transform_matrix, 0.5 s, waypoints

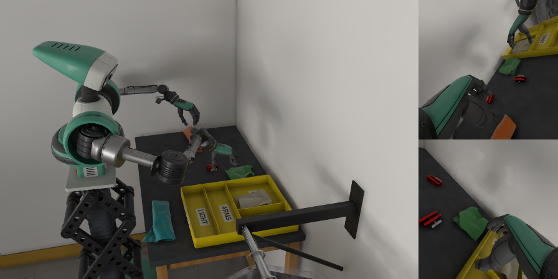R 539 7 125, 9 3 -100, 96 27 9, 78, tips 15 0 125, 21 93 126, 4 93 125, -13 93 122, -28 94 107. L 445 356 184, 21 -14 -97, -80 54 -26, 34, tips 15 -22 124, 21 -71 125, 4 -72 125, -13 -72 122, -28 -74 109. Base. Camera 190 -1494 1069, 17 87 -47, 98 -20 -3
right matrix: -0.272 0.958 0.089 0.539 0.962 0.270 0.032 0.007 0.007 0.095 -0.995 0.125; gripper: 0.078; thumb: 0.015 0.000 0.125; index: 0.021 0.093 0.126; middle: 0.004 0.093 0.125; ring: -0.013 0.093 0.122; little: -0.028 0.094 0.107
left matrix: -0.559 -0.801 0.214 0.445 -0.829 0.541 -0.140 0.356 -0.003 -0.256 -0.967 0.184; gripper: 0.034; thumb: 0.015 -0.022 0.124; index: 0.021 -0.071 0.125; middle: 0.004 -0.072 0.125; ring: -0.013 -0.072 0.122; little: -0.028 -0.074 0.109
base: 0.000 0.000 0.000

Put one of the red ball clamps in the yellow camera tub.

right matrix: -0.150 0.986 0.076 0.510 0.989 0.149 0.022 0.169 0.010 0.079 -0.997 0.071; index: 0.021 0.094 0.126; middle: 0.004 0.094 0.125; ring: -0.013 0.094 0.122; little: -0.027 0.094 0.107
left matrix: -0.559 -0.801 0.214 0.445 -0.829 0.541 -0.141 0.356 -0.003 -0.256 -0.967 0.184; gripper: 0.035; thumb: 0.015 -0.021 0.125; index: 0.021 -0.071 0.126; ring: -0.013 -0.071 0.122; little: -0.028 -0.073 0.109
